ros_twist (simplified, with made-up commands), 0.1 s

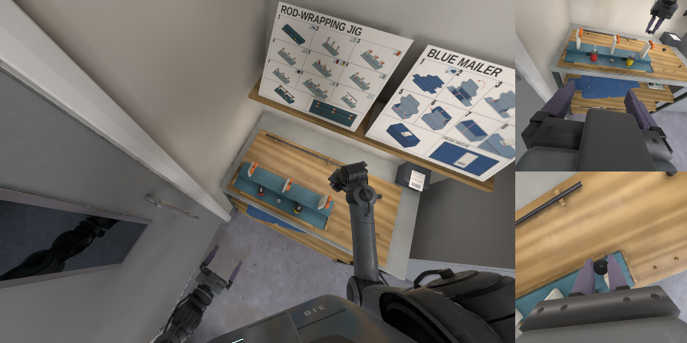R 334 -424 166, 6 -16 -99, -87 -50 3, 26. L 201 104 201, 60 -68 -42, -75 -66 0, 94. Base. Camera 213 -17 957, 34 -11 -93, -31 -95 0

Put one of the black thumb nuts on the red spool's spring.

right_twist: {linear: {x: 0.075, y: 0.254, z: 0.045}, angular: {x: 0.09, y: -0.05, z: 0.97}}
right_gripper: {position: 0.015}
left_twist: {linear: {x: 0.000, y: 0.000, z: 0.000}, angular: {x: 0.00, y: 0.00, z: 0.00}}
left_gripper: {position: 0.094}
cmd_vel: {linear: {x: 0.000, y: 0.000}, angular: {z: 0.00}}
